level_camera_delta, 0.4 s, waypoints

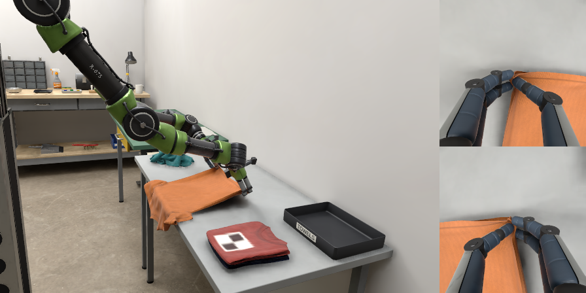R 124 510 1218, 37 87 33, 40 18 -90, 0, tips 0 -6 143, 12 7 145, -12 6 145. L 5 509 1486, 49 87 5, 40 -17 -90, 0, tips 0 8 143, 12 -7 145, -12 -7 145. Base. Camera 1372, 1 27 96, 100 -5 0

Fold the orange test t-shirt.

R500500501t500506497i500494498m500494497 L500501501t500495498i500504498m500505498 B589500501
